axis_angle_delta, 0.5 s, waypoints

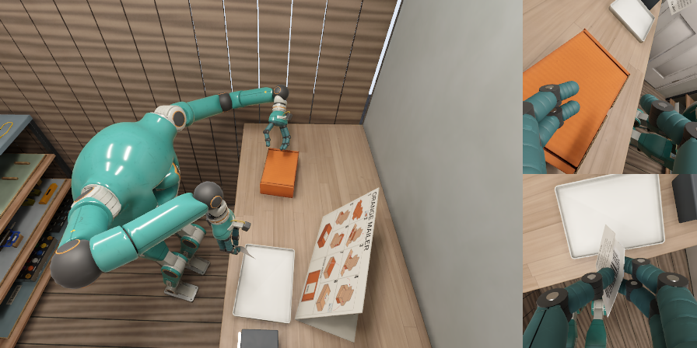R 486 -194 226, 22 1 -98, 1 -100 -1, 0, tips 0 -3 143, 12 13 148, -12 6 146. L 489 333 162, 11 -80 -59, -71 -48 51, 64, tips 0 41 146, 12 -40 147, -12 -40 147. Base. Camera 682 -575 1030, -18 63 -75, 96 27 -1

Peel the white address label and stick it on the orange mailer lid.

right position: 0.0 -0.1 0.0; rotation: 0.58 -0.82 0.04 0.2; thumb: 0.0 0.6 -0.3; index: 0.0 -0.6 -0.2; middle: 0.0 -0.9 -0.4
left position: 0.0 -0.1 0.1; rotation: 0.75 0.35 -0.56 0.1; gripper: 6.5; thumb: 0.0 0.1 0.0; index: 0.0 0.0 0.0; middle: 0.0 0.1 0.0
base: -0.3 0.8 5.4
